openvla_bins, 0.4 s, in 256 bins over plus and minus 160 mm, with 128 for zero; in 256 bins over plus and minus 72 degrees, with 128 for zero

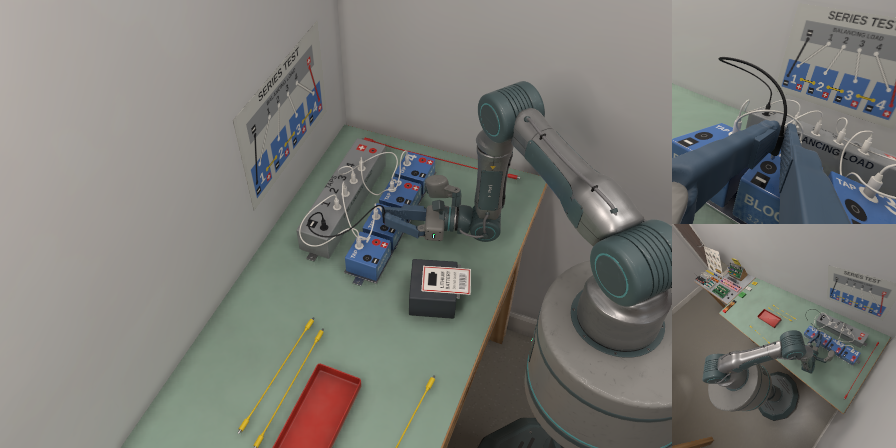R 128 -26 1799, -98 -8 16, 17 -75 64, 7. Camera 1447, -7 -66 -75

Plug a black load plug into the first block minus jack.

128 129 129 128 128 128 16
